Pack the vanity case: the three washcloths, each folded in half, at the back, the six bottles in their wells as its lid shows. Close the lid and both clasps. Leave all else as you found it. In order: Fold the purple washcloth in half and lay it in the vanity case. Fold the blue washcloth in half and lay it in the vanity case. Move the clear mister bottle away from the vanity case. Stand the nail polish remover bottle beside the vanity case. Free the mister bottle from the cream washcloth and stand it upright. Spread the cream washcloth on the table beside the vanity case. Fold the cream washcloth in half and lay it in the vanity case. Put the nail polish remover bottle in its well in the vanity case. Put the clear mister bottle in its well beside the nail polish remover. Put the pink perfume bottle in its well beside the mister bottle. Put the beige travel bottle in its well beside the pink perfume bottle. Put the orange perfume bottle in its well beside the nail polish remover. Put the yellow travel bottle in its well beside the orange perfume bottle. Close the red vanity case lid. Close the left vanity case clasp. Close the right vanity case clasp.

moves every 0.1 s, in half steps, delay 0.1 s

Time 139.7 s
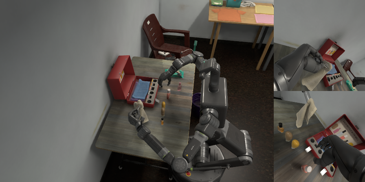C545 R547828600500600500402500479043t515517624i520575625m504575625r488576622l472578609e622804661 L487817520523520595597500477013t515468624i521444625m503437625r487446621l472445609e556825416

R499496498500502500500
hold
hold
hold
hold
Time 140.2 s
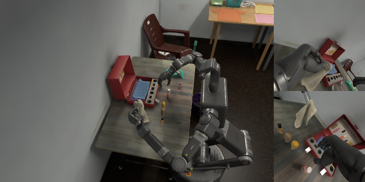C545 R546828599500600500402500480043t515517624i520575625m504575625r488576622l472578609e620804660 L487817522523521595597500477013t515468624i520444625m503437625r487446621l472445609e555824417

hold
L501498497
hold
hold
hold
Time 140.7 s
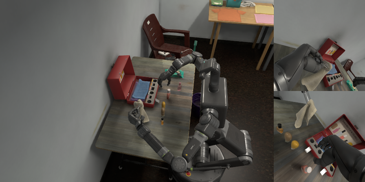C545 R546828599500600500402500480043t515517624i520575625m504575625r488576622l472578609e620804660 L487817521523521595597500477013t515468624i520444625m503437625r487446621l472445609e555824416

hold
L502498499
hold
hold
hold
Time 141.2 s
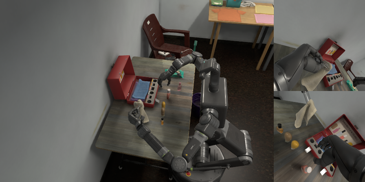C545 R546828599500600500402500480043t515517624i520575625m504575625r488576622l472578609e620804660 L487817521523521595597500477013t515468624i520444625m503437625r487446621l472445609e555824416

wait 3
R501496496 L501500497
R498496494 L500502494
R494496489500502500500 L498504488
R490496484 L498508482498500501500
R488494479500502500500 L496512476
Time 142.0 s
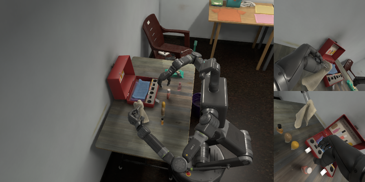C545 R545827598500600500402500481043t515517624i520575625m504575625r488576622l472578609e616806659 L486818520523521595597500477013t515468624i520444625m503437625r487446621l472445609e556825416

R486494477500504500500 L493514473498500501500
R483494474501504502500 L492516471498500501500
R483492474501504502500 L492514471498500501500
R483492474500504500500 L494516470498500501500
R484494472500504500500 L493516468498500501500
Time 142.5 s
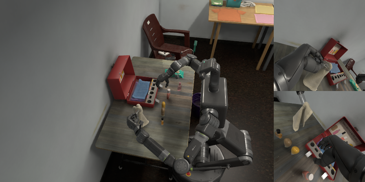C545 R541826591500600500401500484043t515517624i520575625m504575625r488576622l472578609e604808656 L484823512523523595597500477013t515468624i520444625m503437625r487446621l472445609e559827414

R482494472500504500500 L494518470496500501500
R482496472500504500500 L495516472
R483496474500504500500 L495518472498500501500
R482498472501504502500 L493518473498500501500
R481498475501506502500 L493520475496500501500
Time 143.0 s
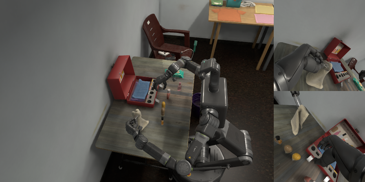C545 R535825584500600500401500488043t515517624i520575625m504575625r488576622l472578609e593810650 L482828504522526594597500477013t515468624i520444625m503437625r487446621l472445609e561828413

R480498473 L493518475496500501500e503498497
R480498473500504500500 L493520475496500501500
R480502473500504500500 L494520477496500501500
R480502473500504500500e467498478 L494522477496500499500
R478502472500504500500e466496476 L494520477496500499500
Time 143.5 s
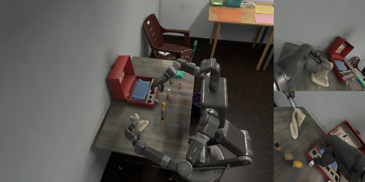C545 R530826577500600500400500492043t515517624i520575625m504575625r488576622l472578609e585811645 L480834498522529593597500477013t515468624i520444625m503437625r487446621l472445609e562829413

R478502472498504501500 L495520479494500502500
R480502473499504503500 L495520480
R480502473501504502500 L495520480496500501500
R480502473500504500500 L497520480496500501500
R478504474500504500500 L498518482496500501500
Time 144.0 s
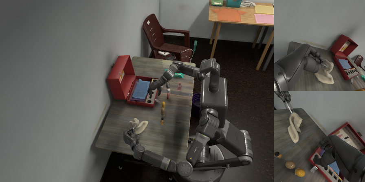C545 R523827569500600500400500496043t515517624i520575625m504575625r488576622l472578609e575810636 L477841491522533592597500477013t515468624i520444625m503437625r487446621l472445609e563830413

R478504474500504500500 L497518484496500501500
R480504473500504500500 L497516486496500501500
R482504472501504502500 L497518486496500501500
R480504473499504503500 L497516486496500501500
R480504473498504501500 L498516488
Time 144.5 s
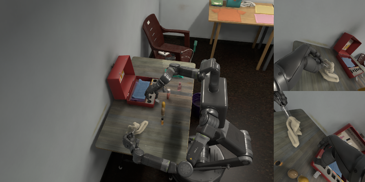C545 R518829562500600501400500499043t515517624i520575625m504575625r488576622l472578609e569811630 L476846487521536591597500477013t515468624i520444625m503437625r487446621l472445609e564831414

R480506473500504500500 L501516489496500501500
R480506473 L501516489
R480504473501504502500 L498514488496500501500
R482504472 L499514490
R482506472498504501500 L499514490498500501500t500476491i500507498
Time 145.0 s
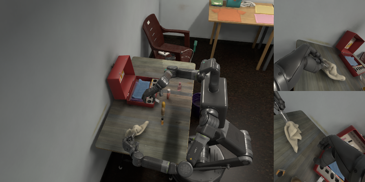C545 R512830554500600500400500502043t515517624i520575625m504575625r488576622l472578609e564811622 L475851484521538590597500477013t515468624i520444625m503437625r487446621l472445609e564832414

R481506475498504501500 L501514489498500501500
R485504480 L501510491496500501500
R488502483500502500500 L500508494
R494500489 L501504497
R497500492 L502502499
